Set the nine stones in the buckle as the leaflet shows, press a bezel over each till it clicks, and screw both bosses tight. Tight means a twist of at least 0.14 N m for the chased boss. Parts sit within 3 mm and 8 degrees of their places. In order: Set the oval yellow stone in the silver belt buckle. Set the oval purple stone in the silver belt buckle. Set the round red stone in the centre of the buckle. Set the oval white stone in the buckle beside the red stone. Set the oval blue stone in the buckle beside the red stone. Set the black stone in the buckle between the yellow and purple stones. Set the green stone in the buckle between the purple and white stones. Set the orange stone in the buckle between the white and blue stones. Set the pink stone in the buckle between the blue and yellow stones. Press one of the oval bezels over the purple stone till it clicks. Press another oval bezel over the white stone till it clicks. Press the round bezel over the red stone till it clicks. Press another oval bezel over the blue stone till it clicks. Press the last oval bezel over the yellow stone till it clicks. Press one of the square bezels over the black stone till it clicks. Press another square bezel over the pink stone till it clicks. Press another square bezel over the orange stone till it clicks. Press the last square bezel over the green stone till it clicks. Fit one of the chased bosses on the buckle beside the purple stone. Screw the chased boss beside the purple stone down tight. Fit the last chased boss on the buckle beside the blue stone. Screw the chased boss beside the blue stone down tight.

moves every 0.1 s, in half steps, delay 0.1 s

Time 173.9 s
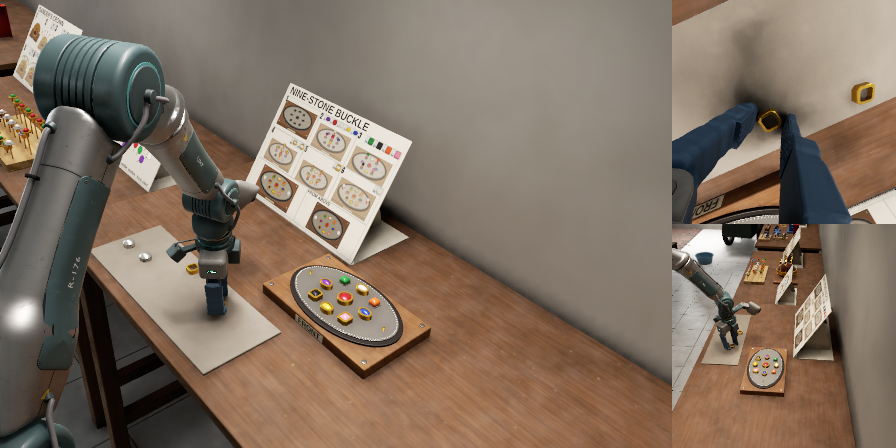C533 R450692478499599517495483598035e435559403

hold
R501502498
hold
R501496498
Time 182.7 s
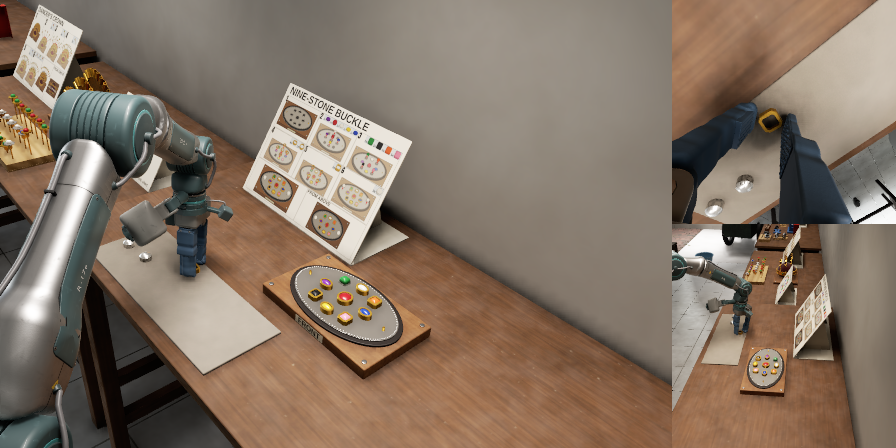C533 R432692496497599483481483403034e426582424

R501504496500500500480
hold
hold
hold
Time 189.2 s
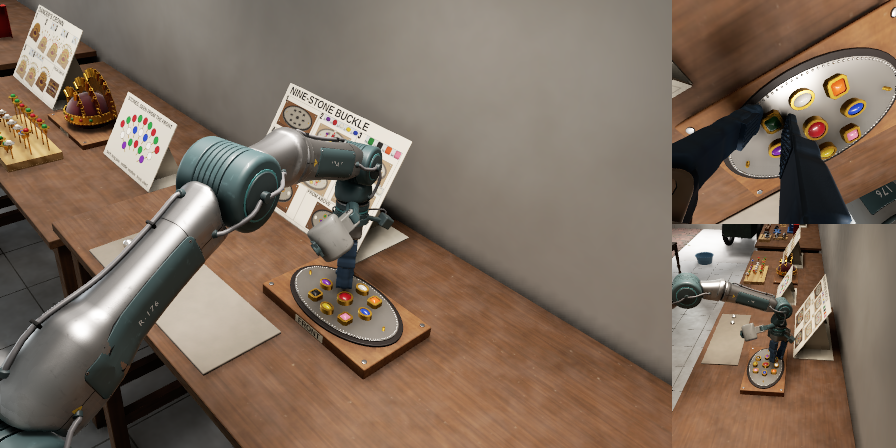C533 R512685484499599483494483402028e466593416

R498496499
R496480499
R484462501500498500500
R450456511500496500500
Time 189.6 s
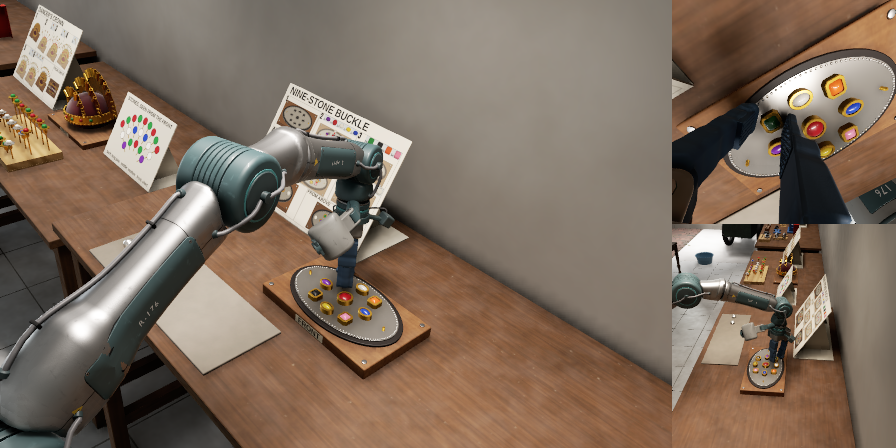C533 R512683484498599483494483402033e466593416

R412462520500492500500
R384472528500490500500
R375480531500490500497
R372486534500490500500
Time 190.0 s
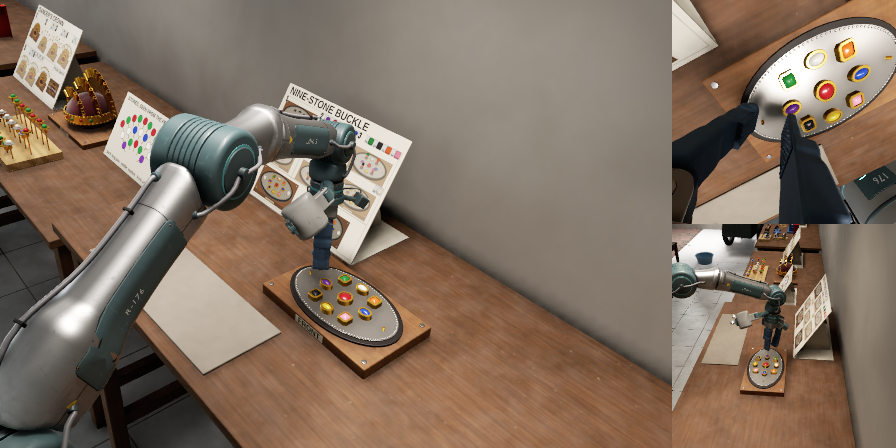C533 R496676488500599483499483401033e457585417

R371490533500490500500
R372492531500490500500
R372494531500490500500
R374498533500490503500
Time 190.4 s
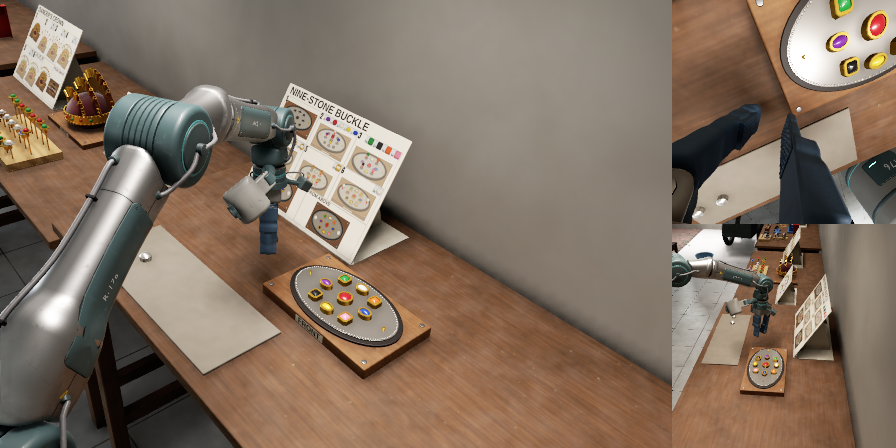C533 R469674496502599483506483402030e443581420

R374500533500488503500
R375502531500488503500
R372504531500490500500
R375508531500490500500
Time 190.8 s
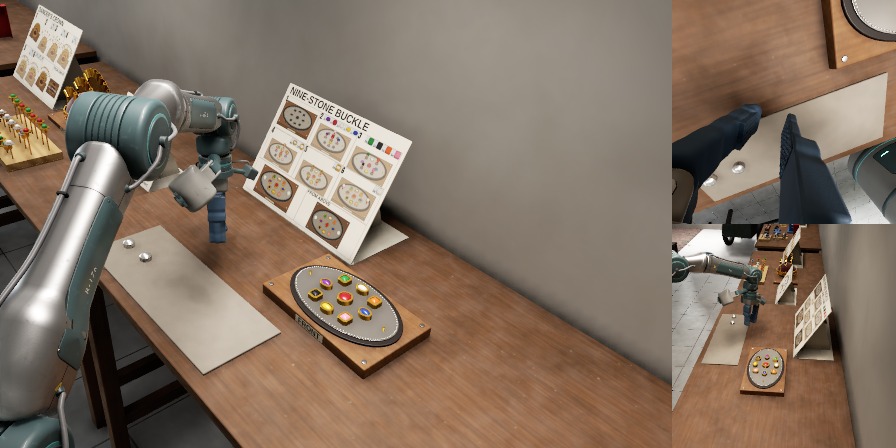C533 R443675503503598483514483403030e429583424

R375510531502490501500
R375514531502490501500
R375520531502490501500
R383528530502490501500
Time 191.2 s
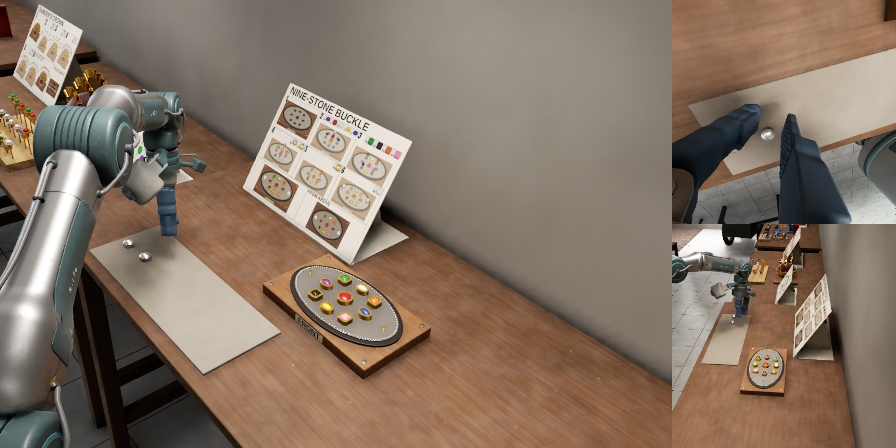C533 R416677510505598483521483404030e416590429

R399534524502492501500
R430536516500494503500
R461534509500496503500
R487518501
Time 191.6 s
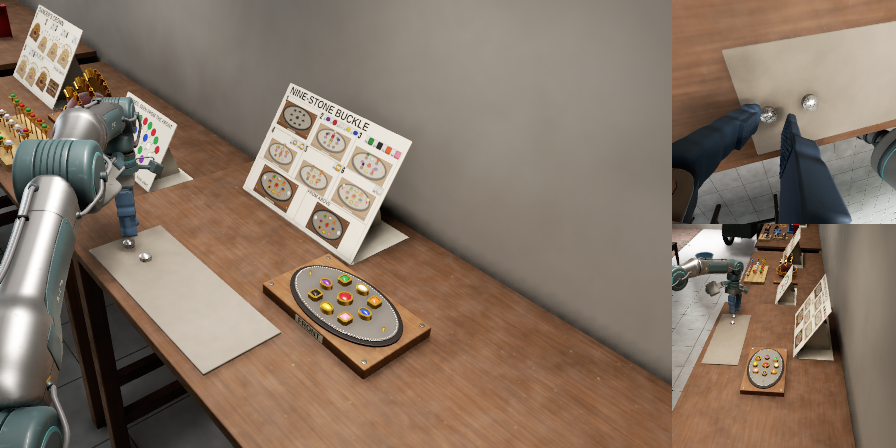C533 R396683516506598484526483405030e405606434

R498504496
hold
hold
hold
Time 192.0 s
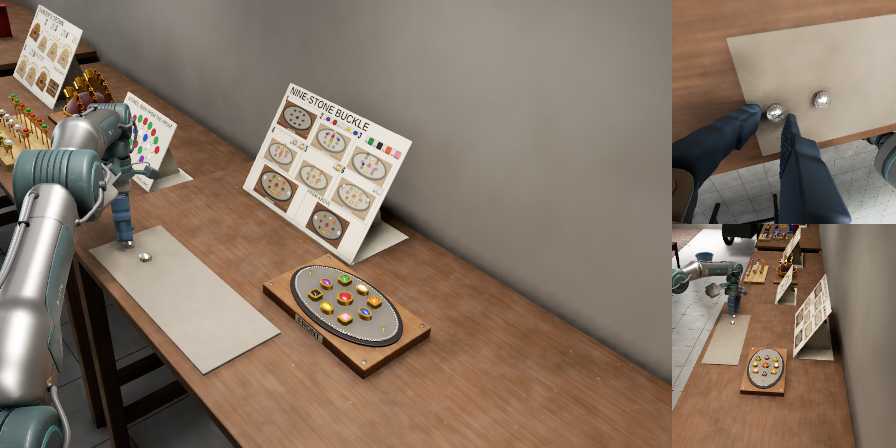C533 R393687517505598483527483405030e404608434

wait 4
R509504491500498500500
R515514486
R514524488500498500500
R505526493
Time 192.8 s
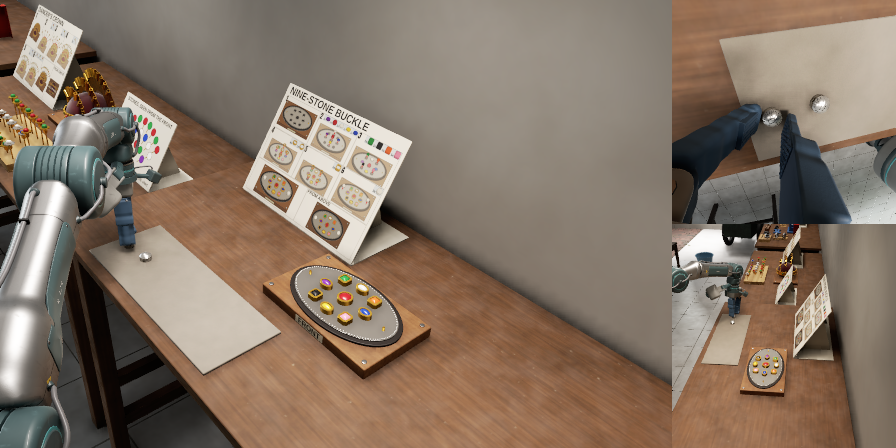C533 R395689516505599484528483406030e404607434

R500518497
R500506497501500498482
hold
hold
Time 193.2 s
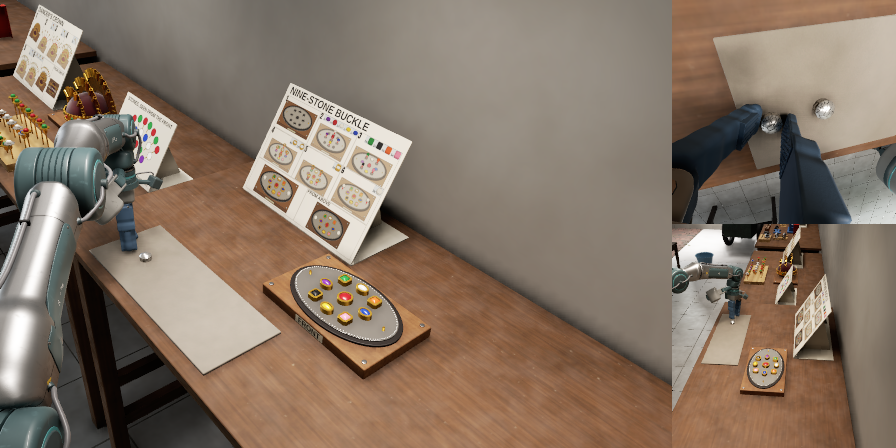C533 R395692516506599484529483406029e405607434

hold
hold
hold
R500498493
R502482494
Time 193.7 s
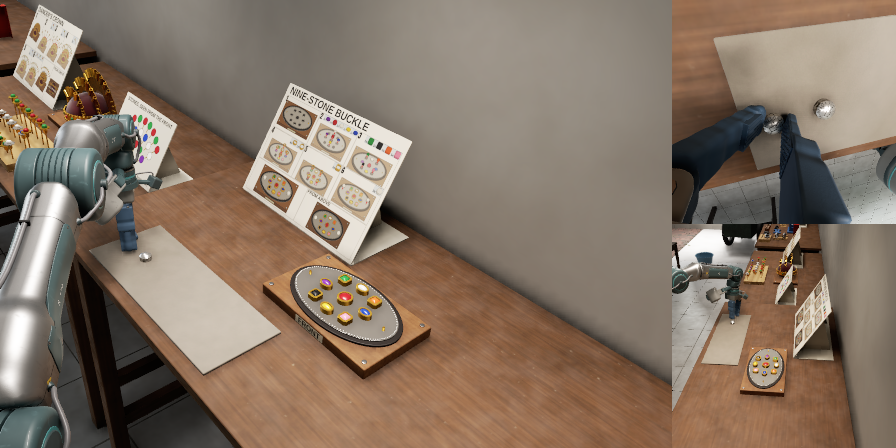C533 R395692516506599484529483406024e404608434

R507460493
R536438487500498500500
R568430477500496500500
R599440472499496502500
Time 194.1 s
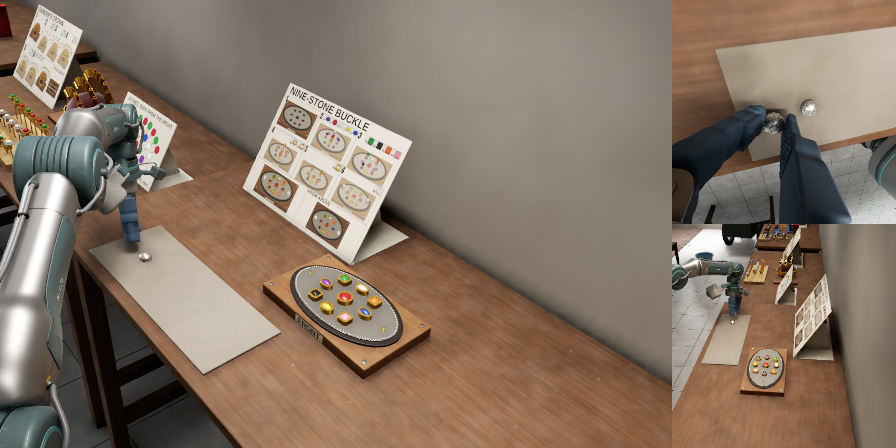C533 R398686515506598484529483406024e406602433

R614454468500496500500
R622468467500496500500
R623474465500494500500
R623480465498494499500
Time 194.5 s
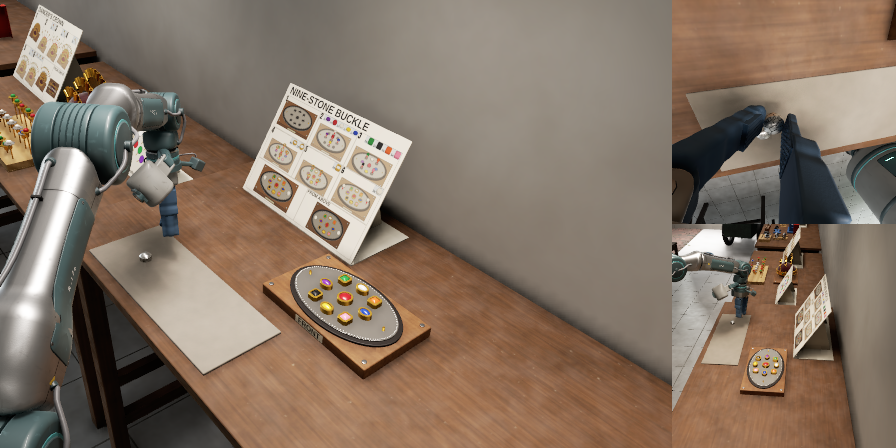C533 R424676508505599484533483407024e417587427

R623484465500494497500
R625488466500494497500
R625492466
R625496466500496500500
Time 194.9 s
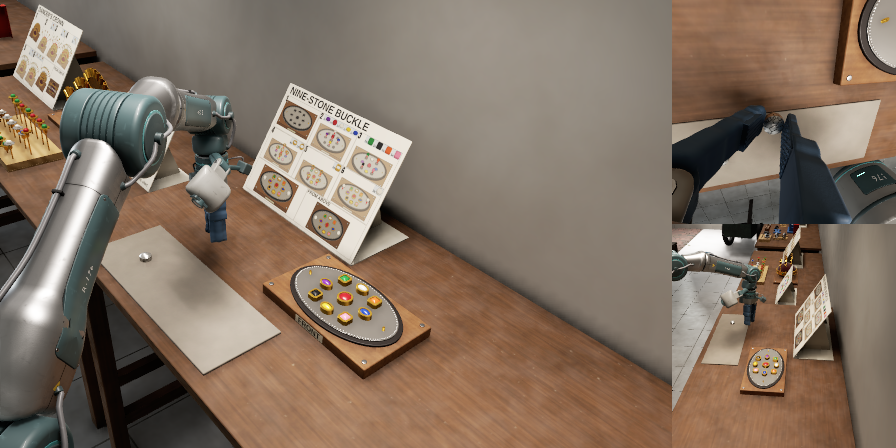C533 R450674502507599484537483409024e430581423

R625498466500494500500
R625502466501494498500
R622506467500494497500
R616514468500494497500
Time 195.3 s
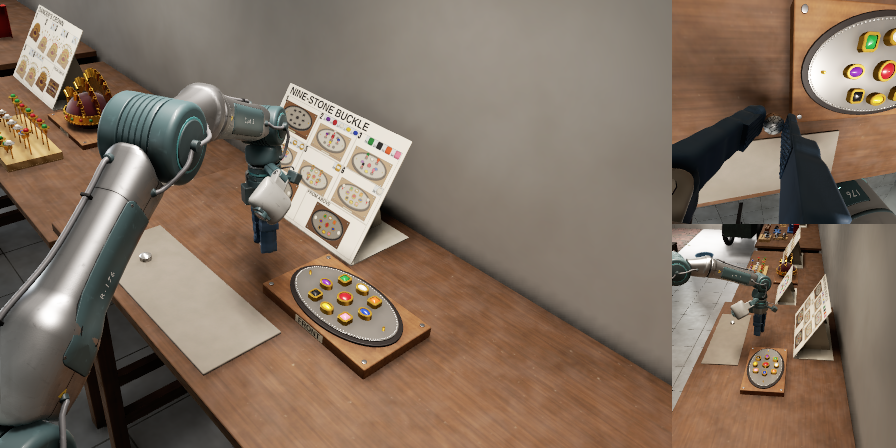C533 R476675495507599484540483410024e443580419

R604518471501496498500
R575524477501498498500
R545522485501498498500
R517514493
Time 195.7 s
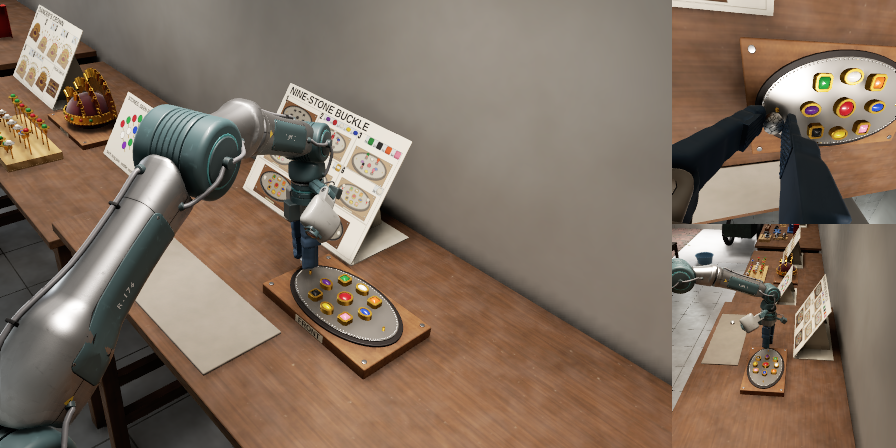C533 R495679490507599485543483411024e453583417

hold
R500496497
hold
R501498498
R501504498497500500500
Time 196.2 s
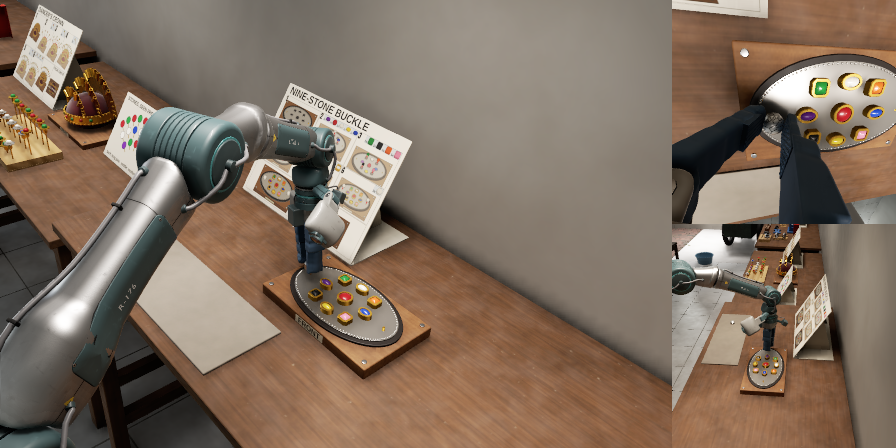C533 R496681490508598485543483411024e454584417

R501510498496502502500
R500514497
R500512497
R500508497
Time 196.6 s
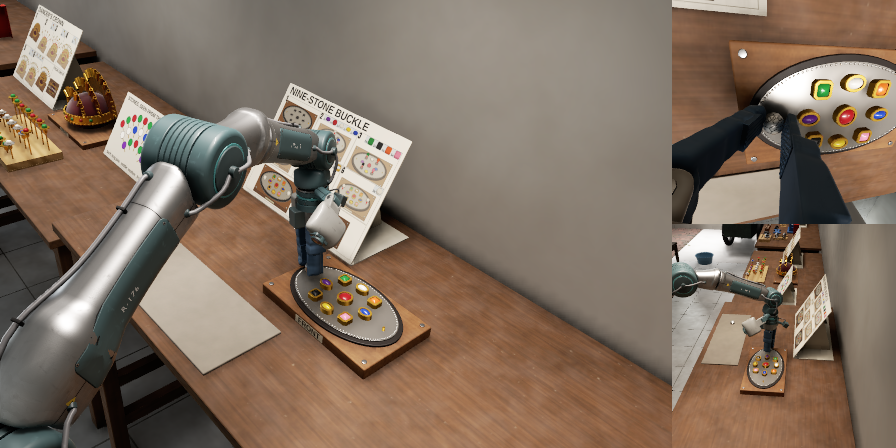C533 R497682490507598483543481411024e455587419

R500504497
hold
hold
R499498494500516500500
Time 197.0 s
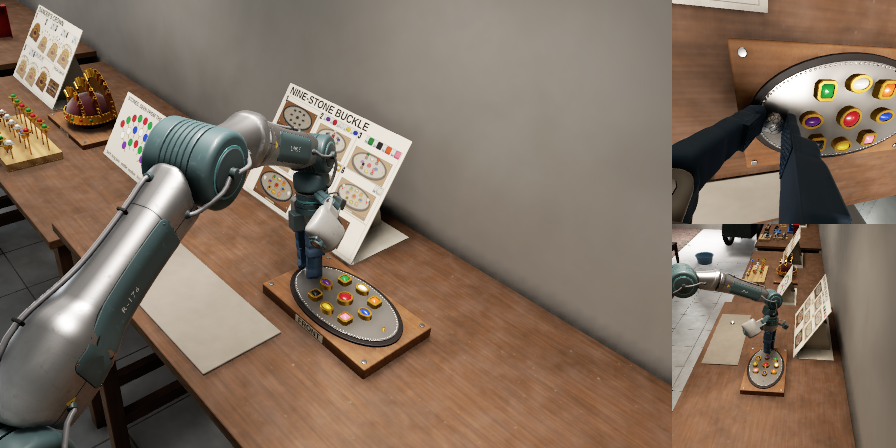C533 R496684490507598483543481411024e455588419

R496498495500536500500
R493498495500562500500
R491498496502584501500
R490498497502598501500
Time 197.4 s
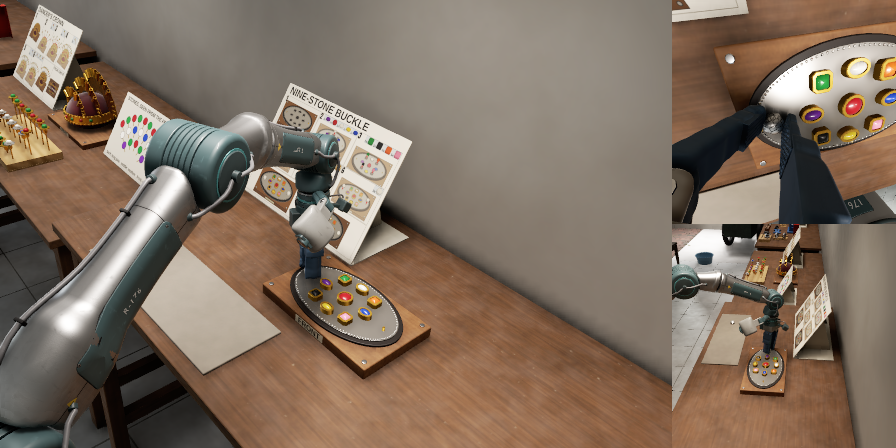C533 R496684490504598482527481405024e456589420

R488498499500604500500
R489498502500606500500
R490498503502608501500
R491498506502608501500
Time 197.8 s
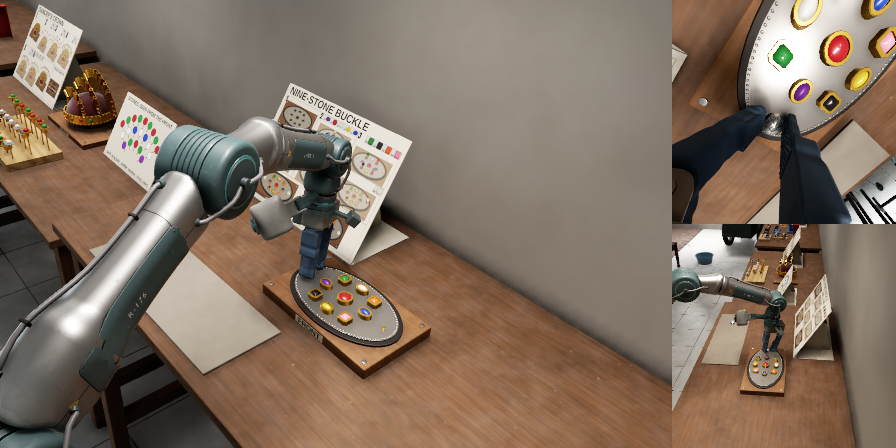C533 R493684490490598485450482415024e459591419

R494498508502606501500
R497498508500602500500
R498498506500594500500
R499498504501572498500
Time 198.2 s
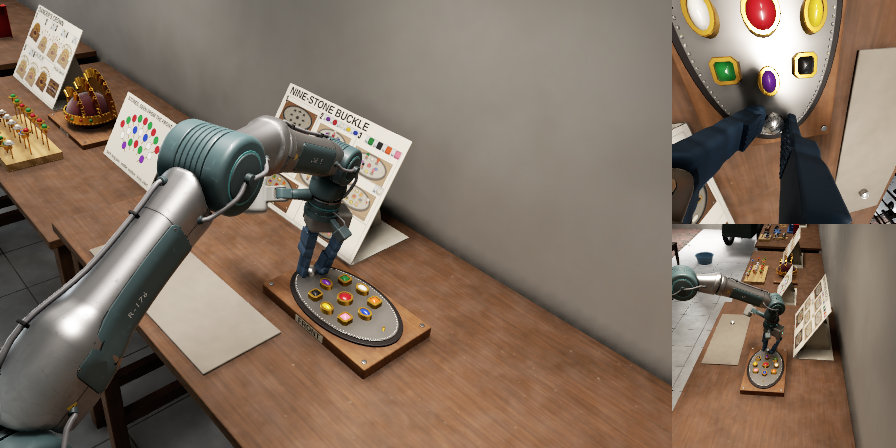C533 R491684492482598497405482473024e461587416

R500498503503548500500
R501498498502524501500
R502498497500508500500
hold
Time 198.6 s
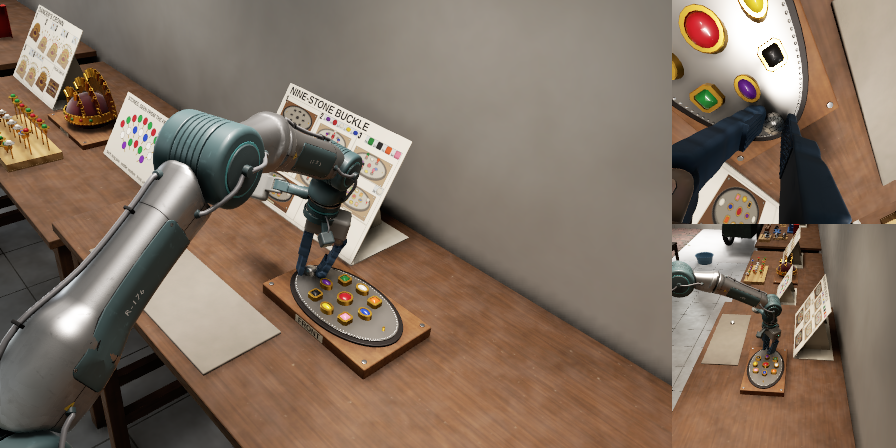C533 R491684493482598505402482511024e461583413

hold
R501500496500500500510
R501500496500500500505
hold
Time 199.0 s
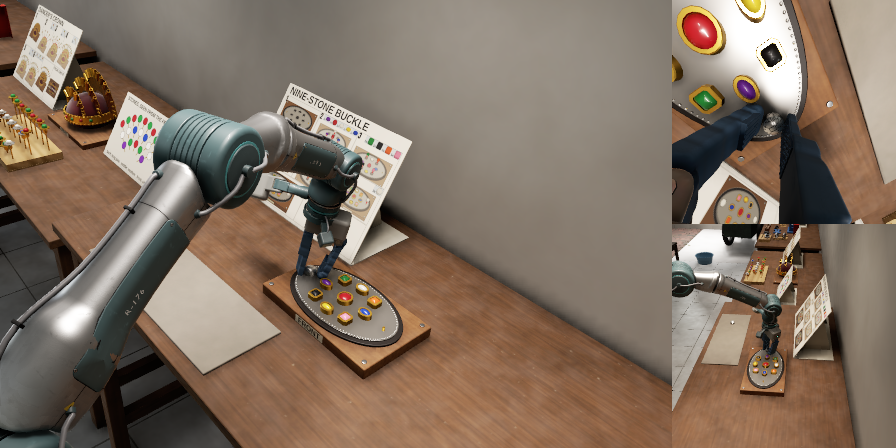C533 R491684493482598505402481511027e461583413

R502498497
R502498497500496500500
R501492496498482499500
R499484494495464497500
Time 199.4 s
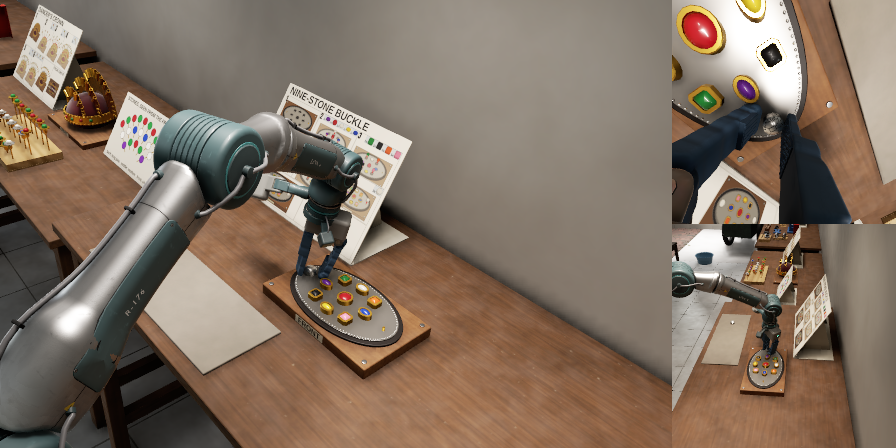C533 R491684493482598504402481511029e461583414

R500482490497436493500
R500482486500414493500
R503488485502400494500
R505492486503394495497
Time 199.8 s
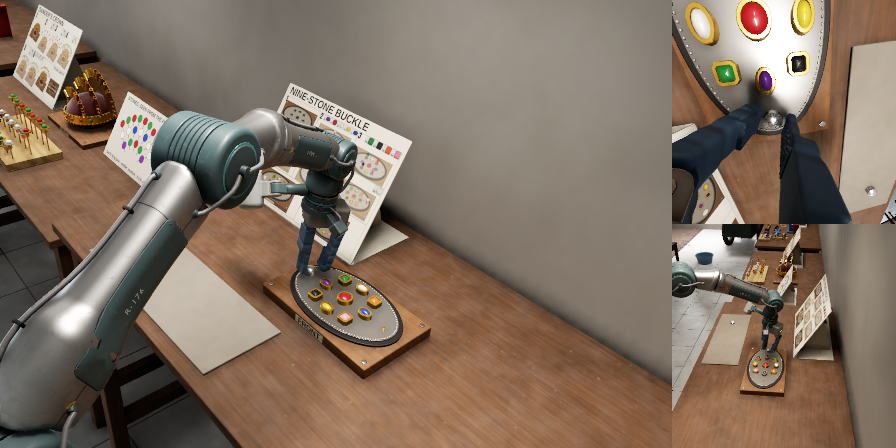C533 R492681491487599495409486462029e459584415

R508498489503390495500
R511496488505390493500
R511498491506390495500
R513496495507392497500
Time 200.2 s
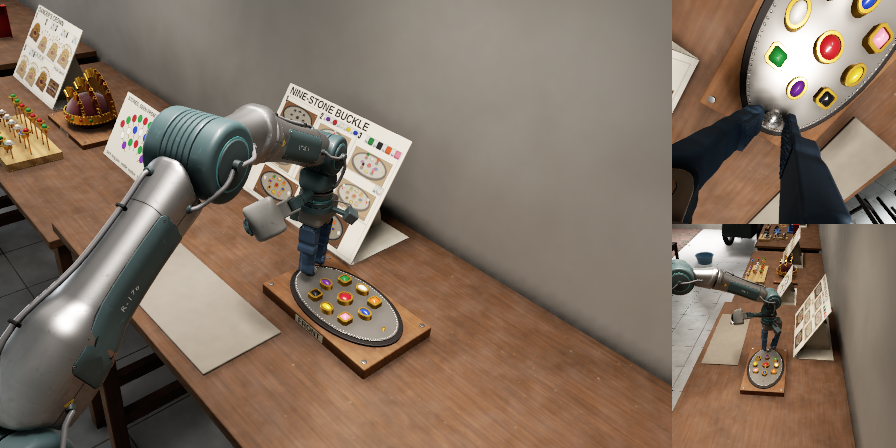C533 R493681489497600491463491407026e457583415

R514498498506392499500
R513502499507392500500
R512506501506396502500
R510508503506406502500
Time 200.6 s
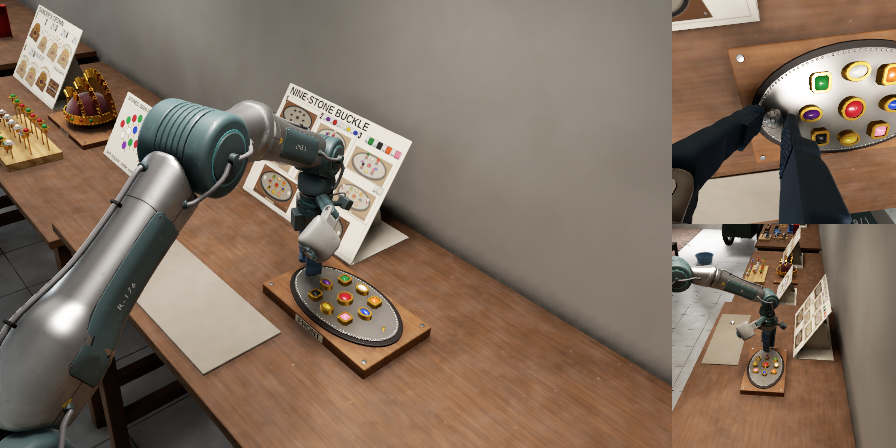C533 R496682490502600496540496409026e456580414

R505510506504428501500
R499508504503452500490
R498504503500476500500
R498500499500492500500
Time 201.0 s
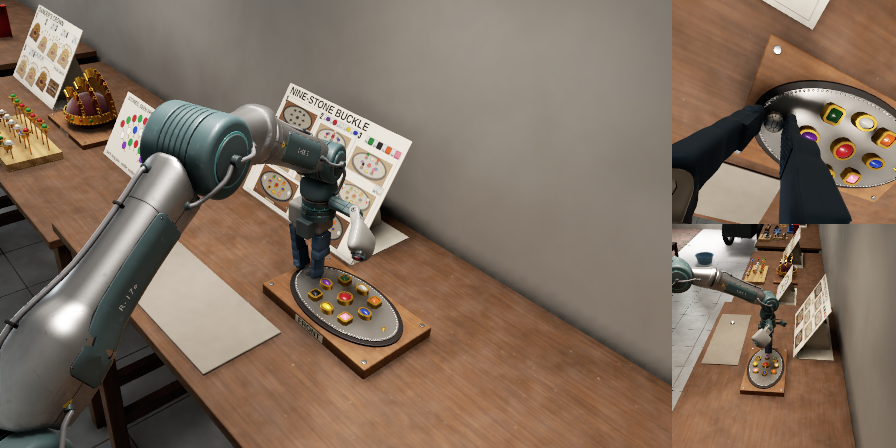C533 R497684491502600499578498437025e457580414

hold
R498500499501504498500
R497502498500518500494
R495502497500538500500
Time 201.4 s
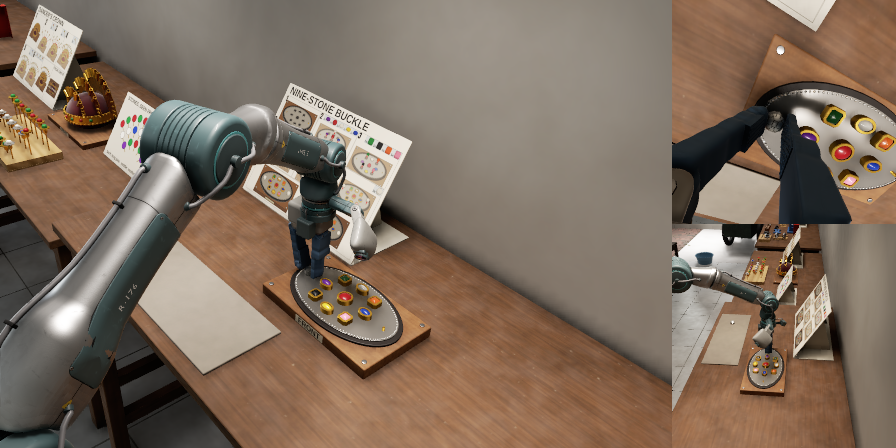C533 R497684491502600499578498437021e457580414

R493502495500566500500
R492502494498588499500
R491502496497602500500
R490504497499610502500
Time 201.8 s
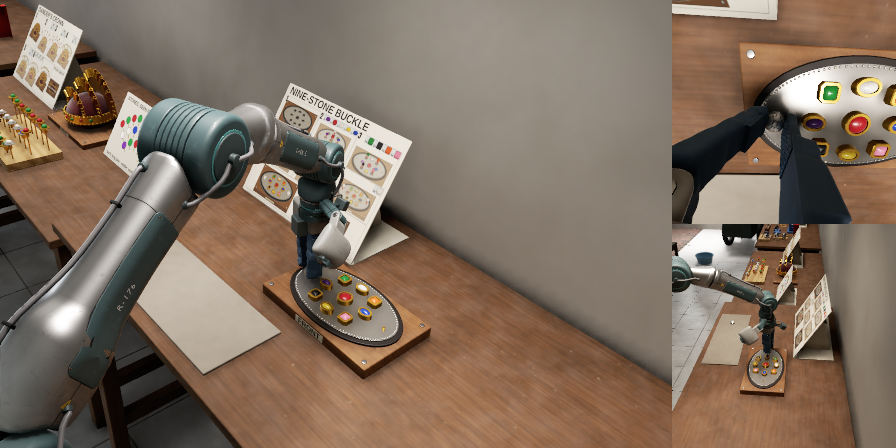C533 R496684490502600499538498407021e457580413

R488504499500612500500
R489504502500614500500
R490504503502614501500
R492504504502614501500
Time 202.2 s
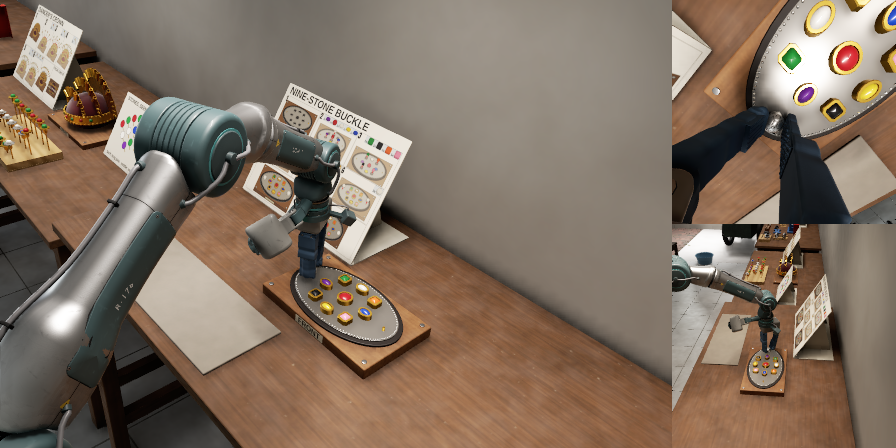C533 R494684490501600498469498405021e456580414

R495504507502612501500
R497504508500612503500
R499504509502614501500
R501504508502614501500
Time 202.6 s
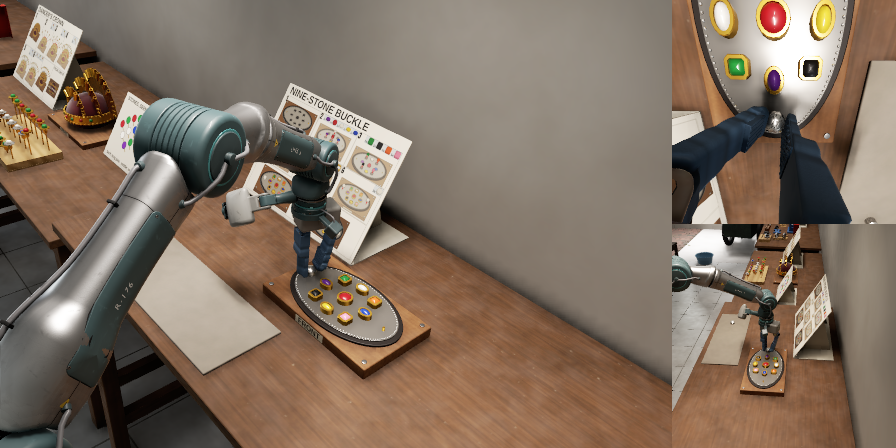C533 R492684492499600499406499466021e455580414

R504504508503612500500
R505504506503612500500
R508504506503614500500
R509504504502614501500
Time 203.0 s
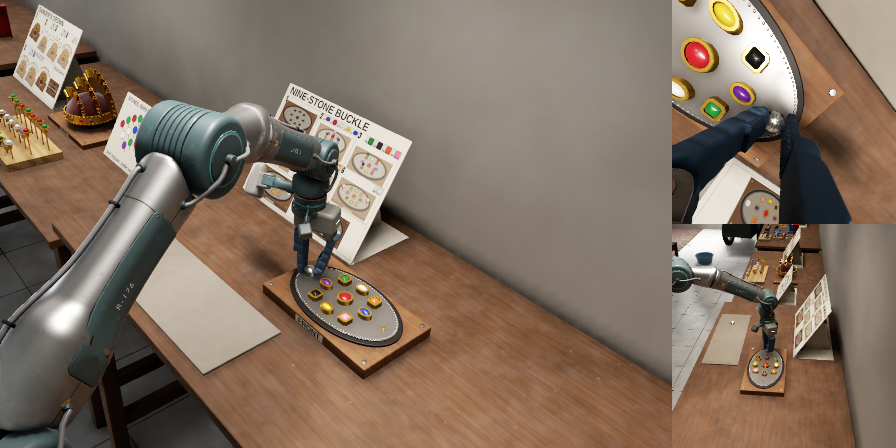C533 R492684494499600501406499535021e455581415

R510504503502614501500
R512504501501614498500
R511504498501612498500
R511504495501612498500
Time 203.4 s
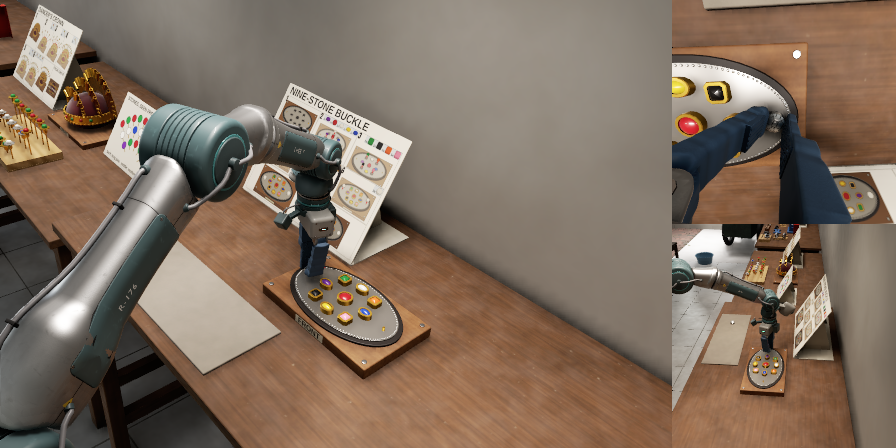C533 R494684496500600502471498596021e456582415

R512504494501614498500
R511504491500614500500
R508504489500614500500
R507504487498612499500
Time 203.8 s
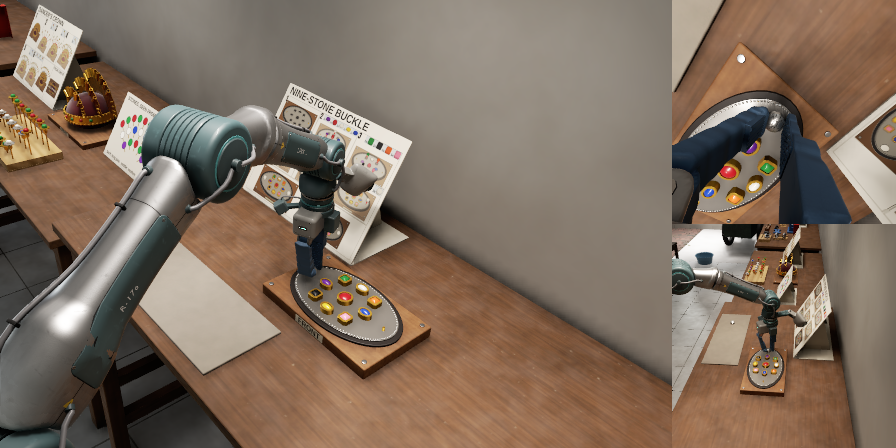C533 R496684496501600502549498587021e457583415

R505504486498612499500
R503504485498612499500
R502504487498608499500
R500504486498598499500
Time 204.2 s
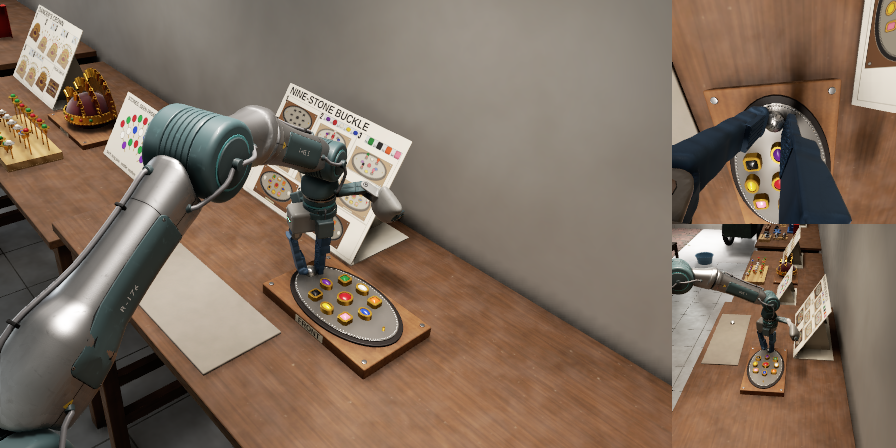C533 R498684494502600501597498525021e457582415

R498504489498576499500
R499504492498552499500
R499504494498528499500
hold
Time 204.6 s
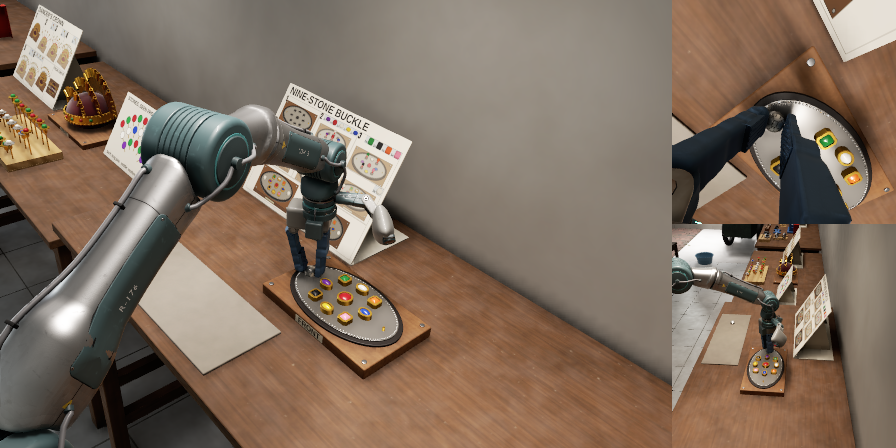C533 R498684492502600500597498477021e457581414

hold
R500504497500502500510
R500504497500502500506
hold
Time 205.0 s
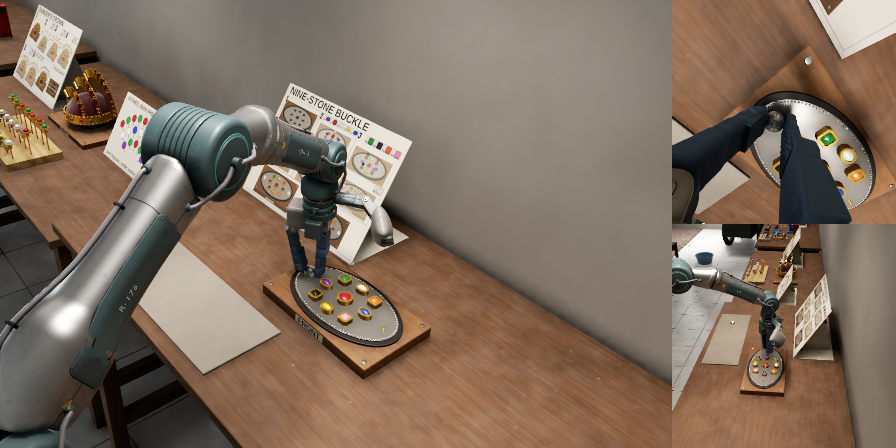C533 R498684492502600500597498475028e457581414

hold
R498494496500498500500
R501492498500482500500
R504490501500464500500
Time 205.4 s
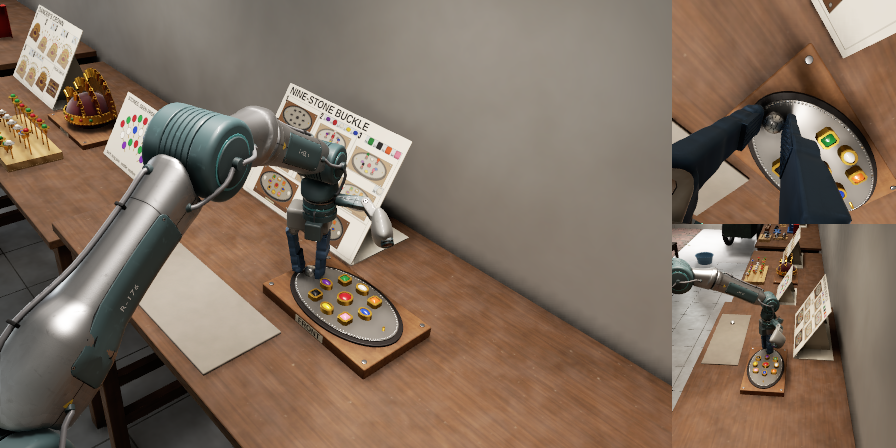C533 R498685492502600500597498477027e457581414

R504490505500438500500
R501492508500414500500
R496494509500398500500
R493496510501392498500
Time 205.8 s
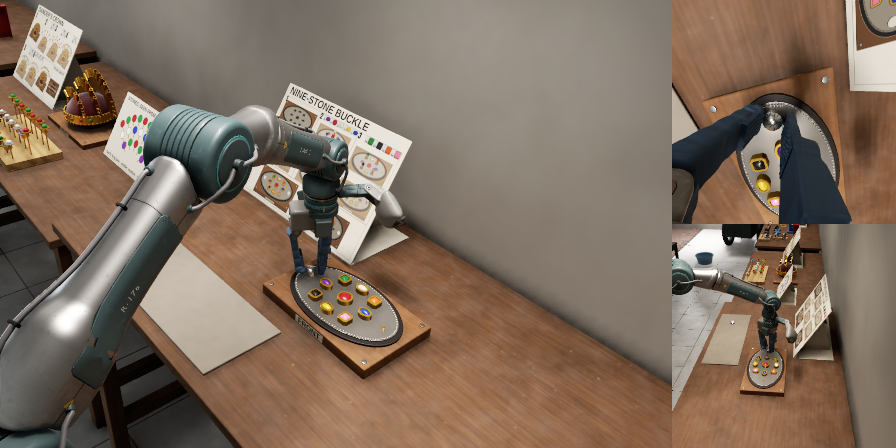C533 R498683494502600500596498527027e457582415

R491496509503390500500
R491496506502390501500
R489496505500390500500
R488498503500388500500
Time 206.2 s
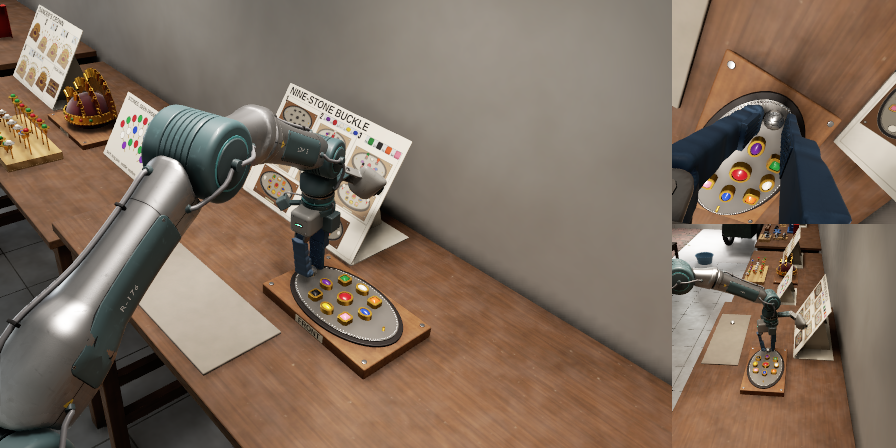C533 R497683496502600502547498588027e457583415

R486498500502388501500
R486498495502390501500
R487496493502390501500
R489496492500390500500
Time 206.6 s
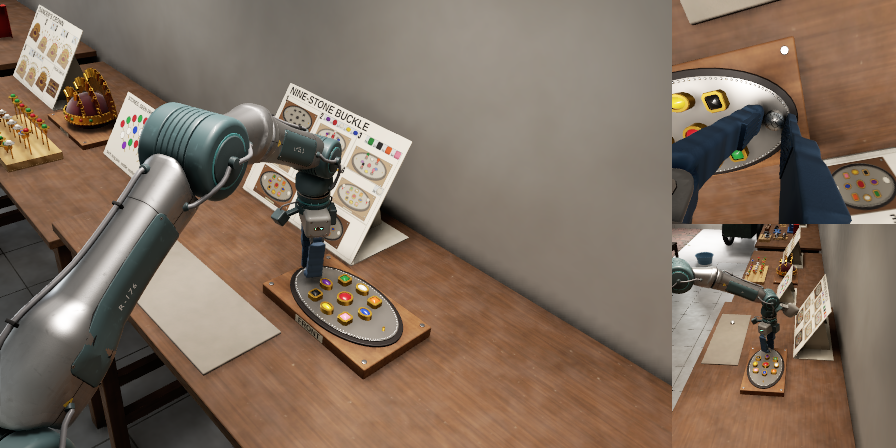C533 R494683496500600502469498595027e456582415

R490498490500390500500
R489498487499390502500
R492498484499388502500
R494498484499388502500
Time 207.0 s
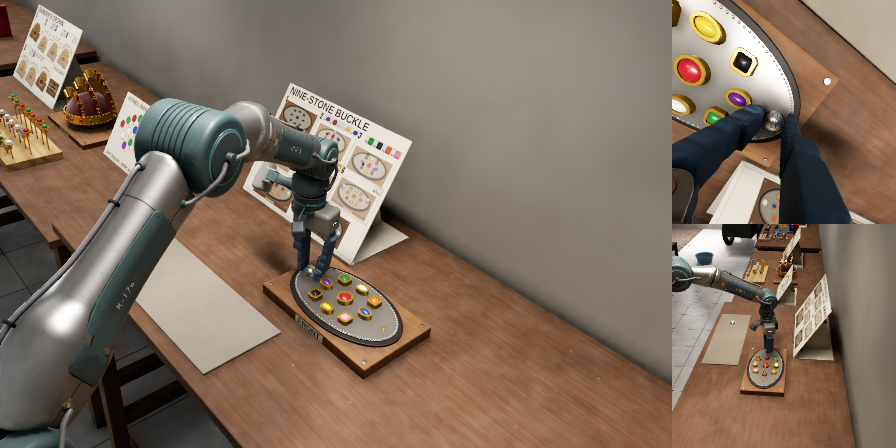C533 R492683494499600502410498543027e455580414

R499496484500390500500
R502496484500390500500
R504496483498390499500
R508498486497390500500
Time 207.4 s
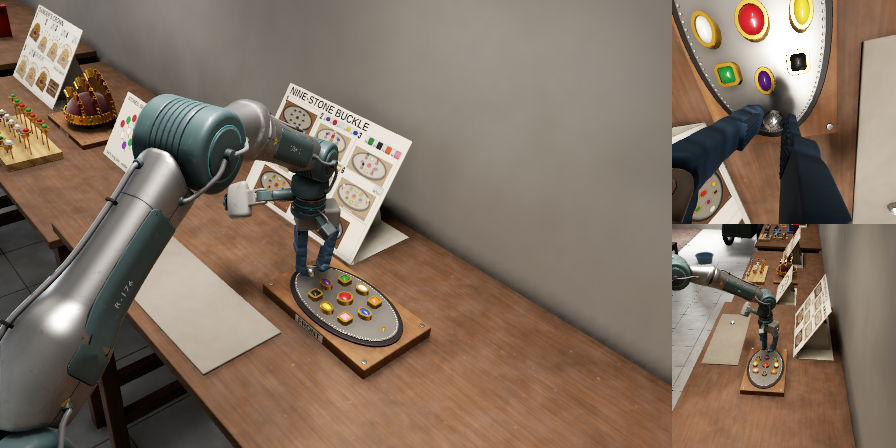C533 R492683492499600501407499464027e455578413

R509498487497390500500
R511498488500390500500
R511496491500388500500
R512496494498388499500
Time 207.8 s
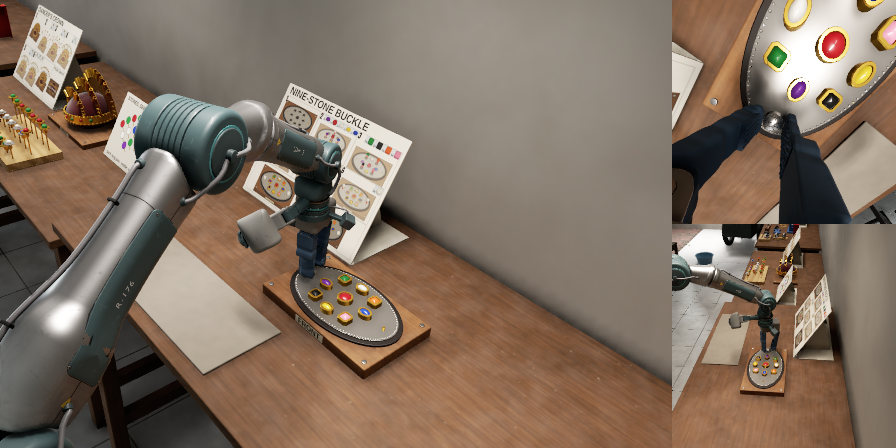C533 R494683490499600499462499408027e456578413

R514500498498390499500
R513500499500392500500
R512500501500396500500
R509500504501404498500
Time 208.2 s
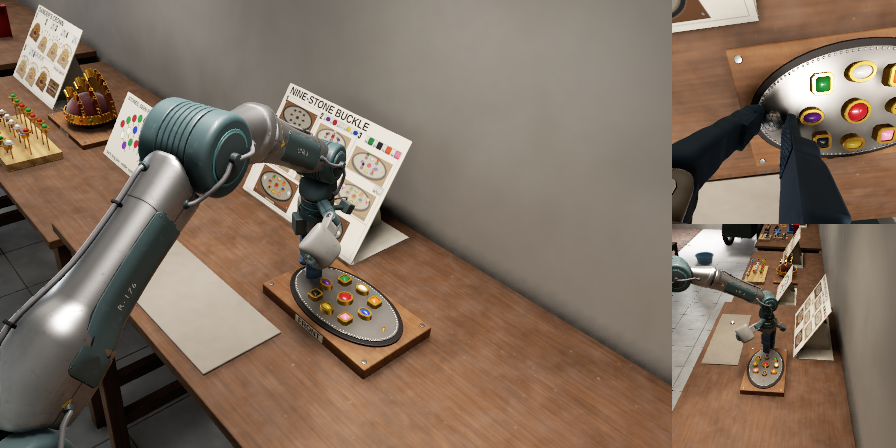C533 R496684490500600498540498408027e457579413

R504502505501426498500
R501502506501452498490
R498500503501476498500
hold
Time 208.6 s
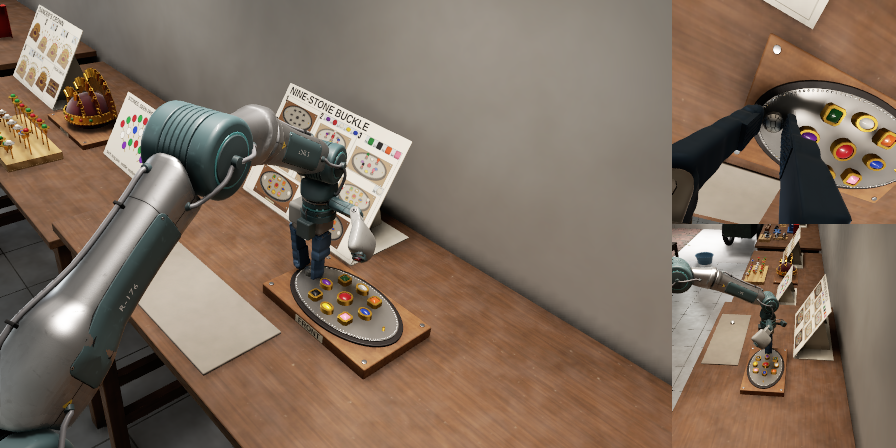C533 R497684491502600499578498437025e457581414

hold
R500500497500504500500
R498502496498518499500
R496502495498538499494
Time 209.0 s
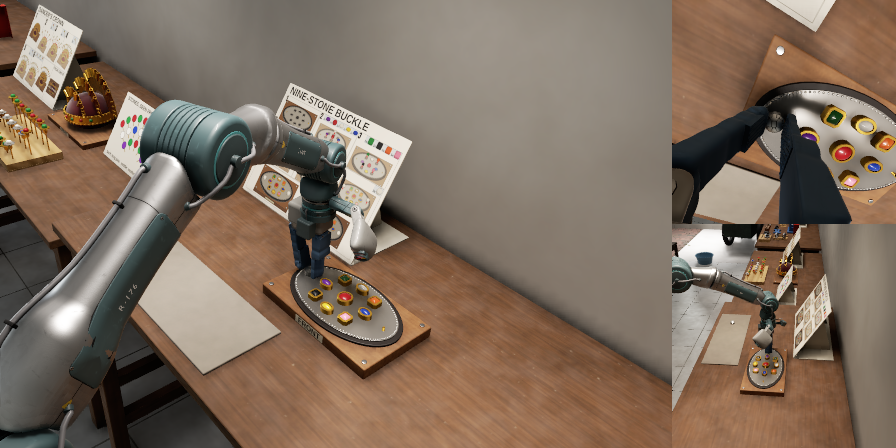C533 R497684491502600500577498437021e457580414

R495502494500564500500
R492504494500586500500
R491504496499602502500
R490504497499610502500
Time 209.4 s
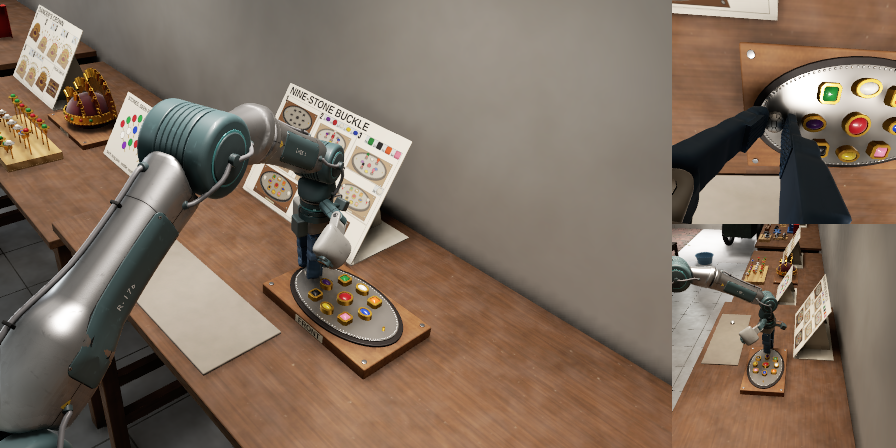C533 R496684490502600499538498408021e457580413

R488504499499614502500
R490504500500614500500
R490504503502614501500
R494504505502612501500
